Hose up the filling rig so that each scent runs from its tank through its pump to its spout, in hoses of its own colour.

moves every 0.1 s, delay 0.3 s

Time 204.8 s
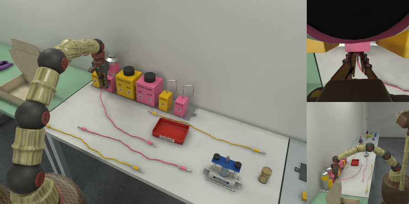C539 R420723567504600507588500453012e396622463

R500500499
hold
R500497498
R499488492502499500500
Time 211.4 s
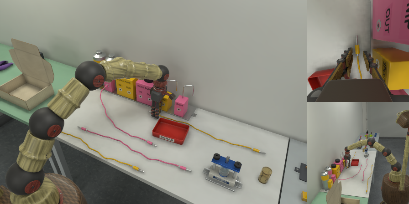C539 R501734516494600507550497586033e437623441

hold
hold
hold
hold
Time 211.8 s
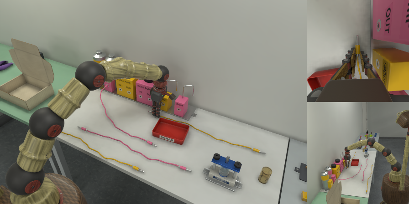C539 R501734516494600507550497586013e437624441

hold
hold
hold
R497490499
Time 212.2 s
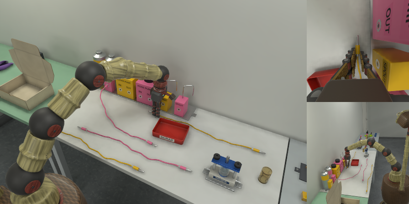C539 R501734516494600508550496586012e437623441

R495479499501502499500
R488466500504504496500
R481462501507506494500
R475465503510509493500
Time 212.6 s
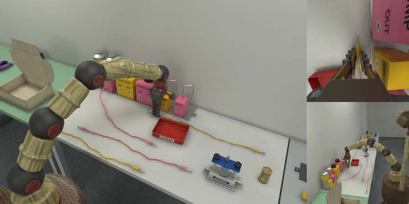C539 R501732516494600508551496586012e437623441

R472472505511510493500
R471479507512510493500
R472483508513511493500
R471486508513511494500
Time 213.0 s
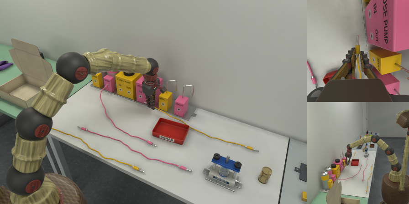C539 R493718517505598520559481579012e426610433

R469487508514511495500
R467488510514511497500
R464489511514512500500
R462490513513512502500
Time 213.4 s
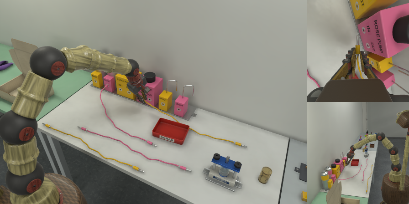C539 R480712521519591536567461563012e411600423

R461492514512512504500
R462493515510511507500
R462495515509511509500
R462496515509511510500
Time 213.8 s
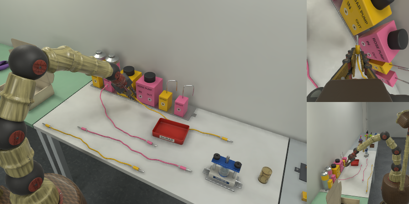C539 R464708526528582549577450540012e400595416

R461497515508510511500
R461497516506510513500
R460499517505511514500
R461501517503511514500
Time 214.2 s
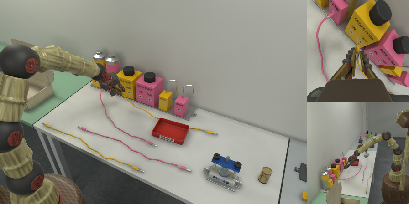C539 R448706533527578556588456520012e394594414

R462502516502511513500
R462502515500511513500
R461503514498511513500
R461504514495511513500
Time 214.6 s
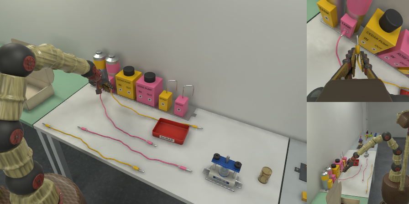C539 R431707541521580557596473502012e390594417

R463506514493512513500
R465508513491512511500
R467509511490511510500
R469509510488510509500
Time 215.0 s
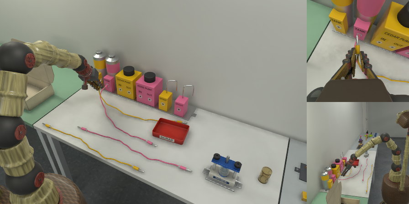C539 R414709548515586549599491486012e387596423

R472509510487510508500
R474511511487510506500
R476511514487510506500
R481510516488509505500
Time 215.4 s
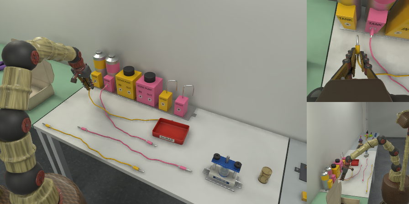C539 R401713553510593535596500472012e384600435

R488510518491508504500
R496508517495505502500
R502505514497502501500
R503501507
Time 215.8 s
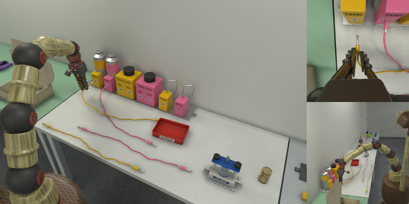C539 R390719560505599512590500456012e382610451

hold
hold
R500497498501500500500
hold
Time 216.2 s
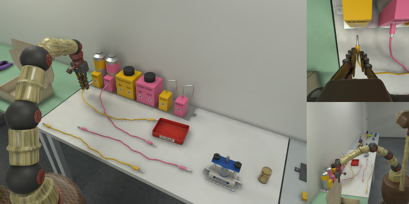C539 R390722565504600507588500453012e382617460

hold
hold
hold
R501498499
R502498499
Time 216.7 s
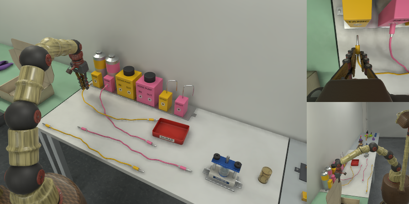C539 R390722565504600508588500453012e382617460

hold
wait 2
R502498502
R505498505
R506498507
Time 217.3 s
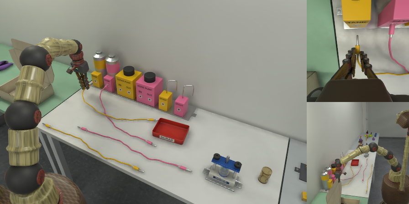C539 R391722565504600508588500453012e383617460

R505498507
R504497507
R505498507
R505499507
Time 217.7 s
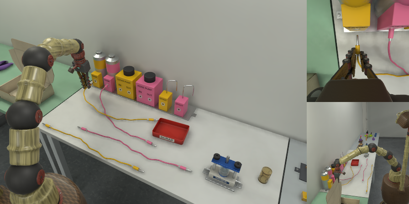C539 R392722568504600508588500453012e383619462

R505498507
R505497508
R505496509
R506496509
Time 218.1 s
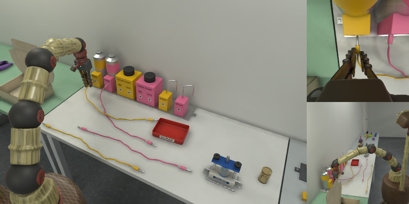C539 R394722572504600508588500453012e384622465

R507495510
R508495512
R509494514
R510493516
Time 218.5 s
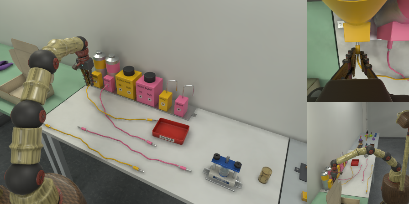C539 R396722575504600506588500453012e385625468

R511493518
R509494515
R506495510
R506496510
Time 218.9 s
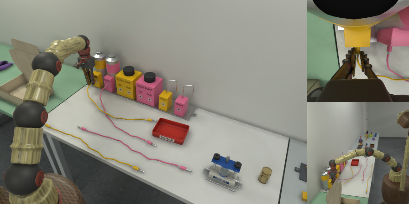C539 R397722578503600505589500454012e387630472

R506497510
hold
R506495510
hold
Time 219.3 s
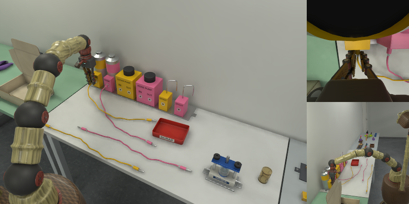C539 R398722578503600504588500453012e387632473

hold
R505495506
R503496503
R501496499
R499497496503500498521
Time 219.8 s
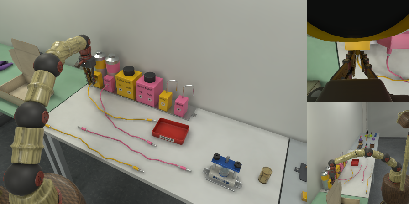C539 R398722578503600504588499453012e387632473

R499497496
hold
hold
hold
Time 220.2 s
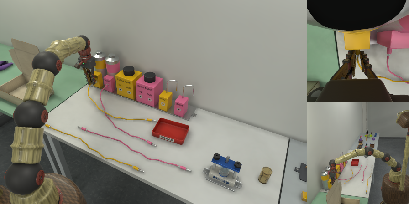C539 R398722578504600507588500453012e386629471

hold
hold
hold
R500496497
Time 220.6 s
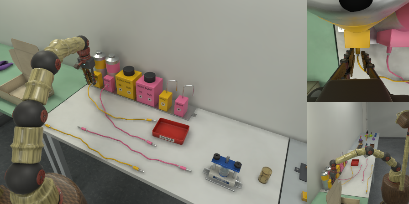C539 R398722578505600507588499453025e386627470

R499488491502501500500
R500479485504502500500
R504475479507504499500
R510477476510506499500
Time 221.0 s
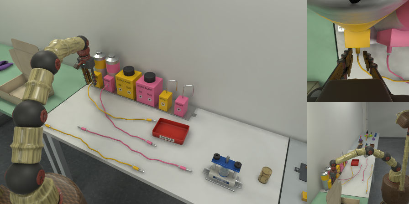C539 R397722577505600507588499453033e386627469

R516481476513507499500
R520486476515508499500
R522490477516509500500
R524491478516509500500
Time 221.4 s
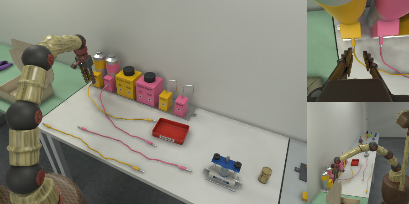C539 R399713570506598517586504448033e385614456

R527492477516510500500
R530494475515511501500
R535494473514512502500
R540494471512513502500
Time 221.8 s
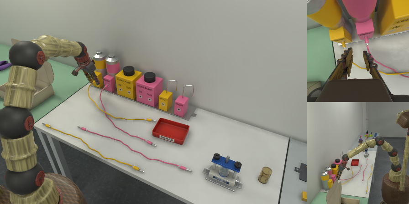C539 R408709560511591539579517440033e387602438

R543495470510514503500
R545496470507515503500
R547498470504515504500
R547498470502515504500
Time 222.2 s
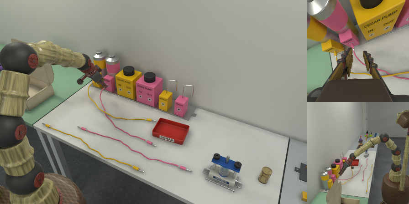C539 R423707549517581556567532433033e389597423

R547499470500515505500
R546499470498515506500
R546500471496515507500
R544501471493515508500
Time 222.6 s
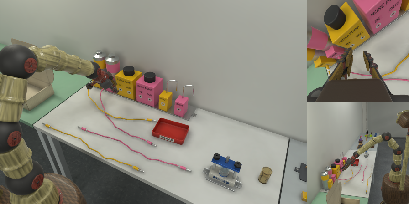C539 R440706538523578558551541424033e392595415

R540502473491514509500
R535503475489513509500
R530503478487511509500
R526504479486510509500
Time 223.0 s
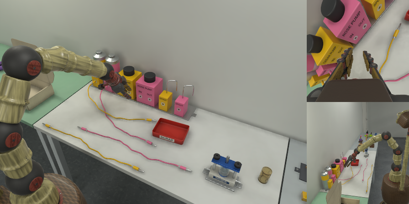C539 R460707526527582550528542414033e397595414

R524504481486510509500
R523505481486510509500
R522506482486509508500
R520508484487508506500
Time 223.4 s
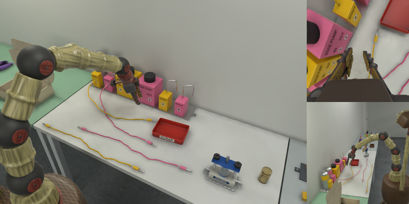C539 R476709515521594528505527404033e405597419

R515512487490507504500
R511513490493505503500
R505508494496502502500
hold
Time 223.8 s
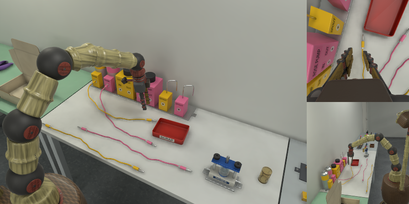C539 R484712508512599509490510401033e416603427

hold
hold
hold
hold
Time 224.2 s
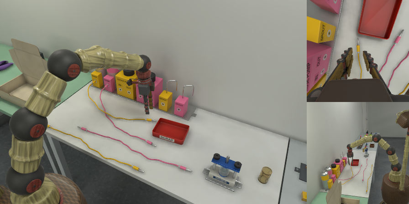C539 R489717505508600499484500401033e420607431

R499499500
R499499500
R499499500
hold
hold
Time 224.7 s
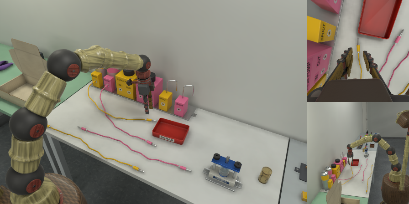C539 R488717505508600499485500401033e420607431

R496508499
R494518499500501500500
R494525499
R495525499
R496524498
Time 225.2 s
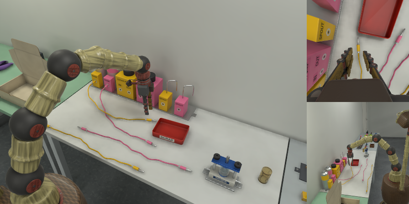C539 R487720505508600499484500401033e420607431

R498520499
R500515499
R500510499
R499504499
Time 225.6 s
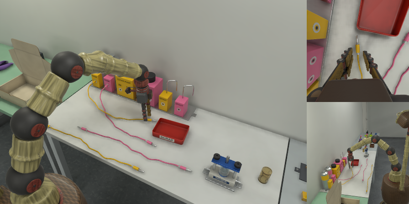C539 R486731505508600498484500401033e421610434

hold
hold
R499502499499500500467
hold
